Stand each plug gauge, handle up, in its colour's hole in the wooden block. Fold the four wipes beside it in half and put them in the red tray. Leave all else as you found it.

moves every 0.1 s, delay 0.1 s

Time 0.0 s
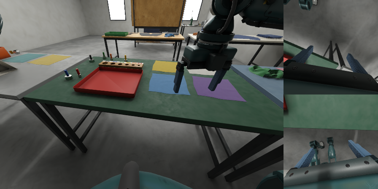C538 R542548318500600501600500509110e609506285 L362547311500600501400500491110e434498291 E495538

hold
E502510
E506535
E511567
E515591
E516598
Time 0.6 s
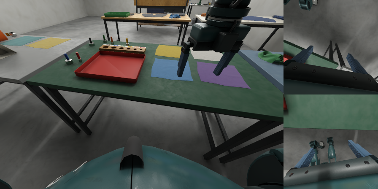C548 R545545318500600501600500506110e610502283 L364543318500600501400500494110e436494295 E497548

E514584
E509554
hold
hold
hold
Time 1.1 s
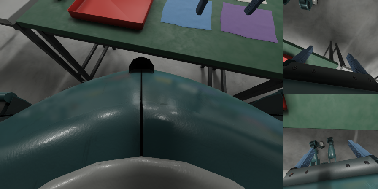C568 R550538320500600501600500499110e613496281 L370537332500600501400500501110e440488305 E500568

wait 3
E502499
E517488
E546467
E580442
E609421
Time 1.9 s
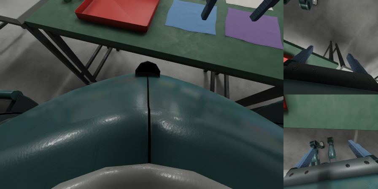C566 R556539316500600501600500492110e616497272 L377537340500600501400500508110e445489308 E504566

E626409
E629407
E616416
E590435
E554461
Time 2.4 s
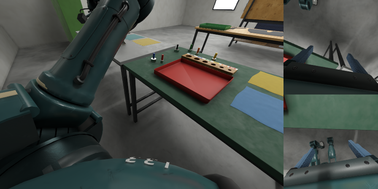C539 R593548261500600501576500435110e616506190 L463546386500600501424500565110e499497320 E541539

hold
hold
hold
hold
hold
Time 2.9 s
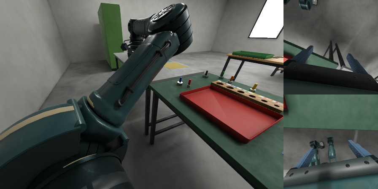C532 R598551242501600501563500422110e607509168 L493549389500600501437500578110e516500318 E552532

hold
E499500
E489499
E469499
E443498
E416498
E390497
E368497
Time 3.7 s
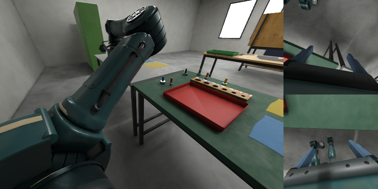C531 R593551262500600501577500437110e617509192 L460549384500600501423500563110e497501319 E540531

E350497
E338496
E331496
E330496
E335496
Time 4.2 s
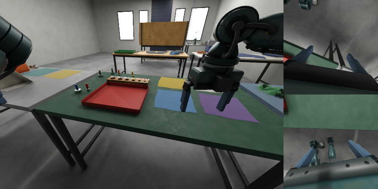C530 R538551318500600501599500513110e606509288 L359550305500600501401500487110e431501288 E493530

E345496
E360496
E380497
E405498
E432499
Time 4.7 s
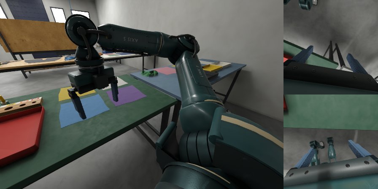C529 R454552314499600500552500585110e520510348 L351550166499600500448500415110e410502212 E442529

E461499
hold
hold
hold
hold
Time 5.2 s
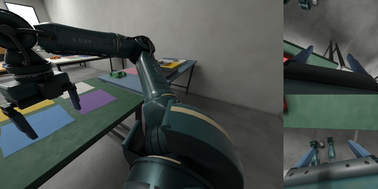C529 R439552304499600500536500593110e498510349 L365550140499600500464500407110e415502195 E431529

hold
hold
L502499501501503500500
L504499502502507501500
L506498503503510502500
L507497504504512502500
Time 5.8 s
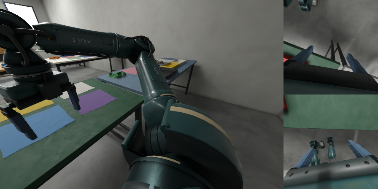C529 R439552304499600500536500593110e498510349 L366550140498600502458501409110e415501195 E431529

L508496504504514502500
L509496504504514502500
L509497504504514502500
L509497504504514502500
L509497504504514502500
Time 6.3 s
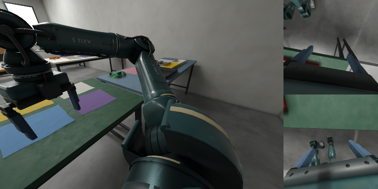C529 R439552304499600500536500593110e498510349 L371548142496599510435505424110e419496195 E431529

L509497505504514502500
L509497505504514501500e509489495
L508496504504514502500
L509497503504514502500
L509497504504514502500
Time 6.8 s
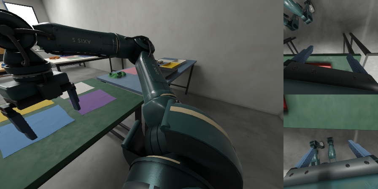C529 R439552304499600500536500593110e498510349 L376546145496598519417507445110e424490193 E431529

L509496504504514502500
L509496504504514502500
L509497504504513502500
L509497504504513501500
L509497504504514501500
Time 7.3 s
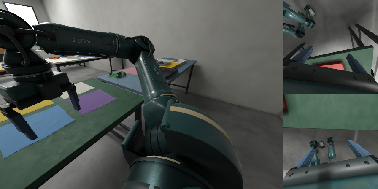C529 R439552304499600500536500593110e498510349 L381544147498596527405507470110e428486191 E431529

L509496504505514502500
L510496504505514502500
L510497504504514502500e509492493
L509497504504514502500
L509496504504514502500
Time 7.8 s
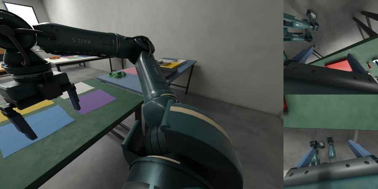C529 R439552304499600500536500593110e498510349 L386543149503594535400505497110e432483187 E431529

L510496504504514502500
L509497504504513502500
L508498503503511501500
L505498502502508501500
hold
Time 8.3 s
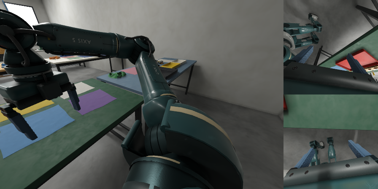C529 R439552304499600500536500593110e498510349 L391541151509591539403500523110e436480184 E431529

L501500500
L500500500500500500500
hold
L500500500 E502501
E516503
E541509
E574515
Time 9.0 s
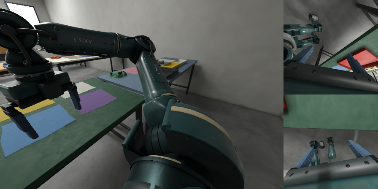C529 R440552305499600500537500593110e500510349 L390541153510591539403500525110e435479185 E432529

E605522
E629527
E643530
E645530
E636528
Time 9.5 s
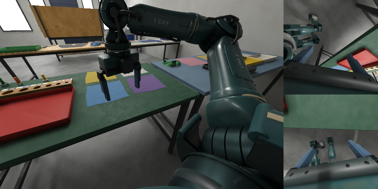C537 R499549327500600501586500552110e574507326 L368538236532591525438500578110e423476234 E469537

E615524
E586518
E551511
hold
hold
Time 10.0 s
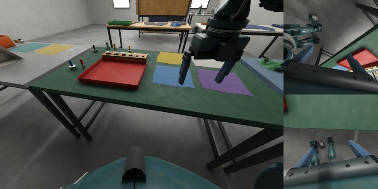C543 R547547316500600501600500503110e612504279 L388535301540591506484500599110e436474272 E498543

hold
hold
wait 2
L500499500
R500495500e500495500 L500495500e498494498
R500487500e500487500 L500487500e498486498
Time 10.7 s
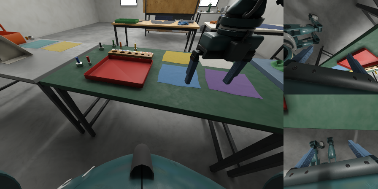C543 R550546314500600501600500500110e613505275 L390535304540591505487500599110e437474274 E500543

R500479500e500481500 L500480500e499481499
R500475500e499479500 L500476500e500479499
R500476500e499479500 L500476500e500479499
R500480500e500479500 L500478500e500480500
R500481500e500480500 L500480500e500480501
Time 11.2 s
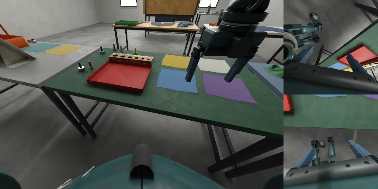C543 R550545314500600501600500500110e613504275 L390533304540591505487500599110e437473273 E500543

R500485500e501481500 L500485500e499481501
R500493500e501488500 L500493500e499487501
Le499496501
hold
hold
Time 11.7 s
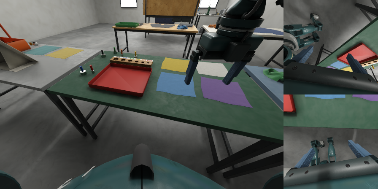C543 R550547314500600501600500500110e613504275 L390535304540591505487500599110e437474274 E500543

hold
R500499500
B503502499
B509506496
B517512492
L499501501 B524517488
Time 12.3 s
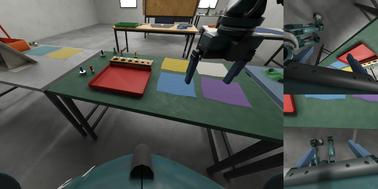C543 R550546314500600501600500500110e613504276 L390535304540591505487500599110e437474274 E500543

B530521485
B536525483
B541528481
B546531478
B549533477
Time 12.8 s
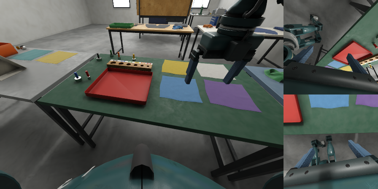C543 R550546314500600501600500500110e613504275 L390535304540591505487500599110e437474274 E500543

B550534476
B550534476
B550534476
B549533476
B547531477
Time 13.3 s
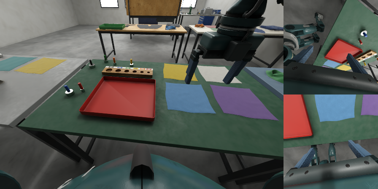C543 R550546314500600501600500500110e612504277 L390535304540591505487500599110e435474277 E500543

B543529479
B538526482
B533523485
B526518487
B519513490
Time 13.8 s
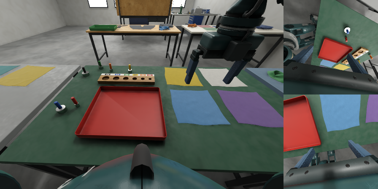C543 R550546314500600501600500500110e614504275 L390535304540591505487500599110e437474274 E500543

B512509494
B505504498
hold
hold
hold
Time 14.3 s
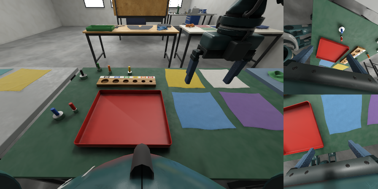C543 R550546314500600501600500500110e613504275 L390535304540591505487500599110e437474274 E500543

hold
hold
hold
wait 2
B502500500
B504500500
